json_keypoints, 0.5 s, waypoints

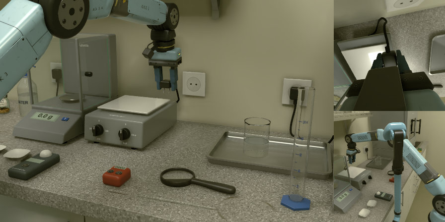R 327 839 153, 0 16 -99, 100 1 0, 40. Camera 805 -259 408, -38 88 -27, 92 40 -1
{"arm": {"points": [327.6, 820.6, 271.3, 297.5, 838.8, 152.8, 357.2, 839.7, 152.8]}}

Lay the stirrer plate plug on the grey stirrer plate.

{"arm": {"points": [215.6, 797.7, 270.0, 188.9, 821.6, 152.6, 239.7, 811.3, 150.4]}}
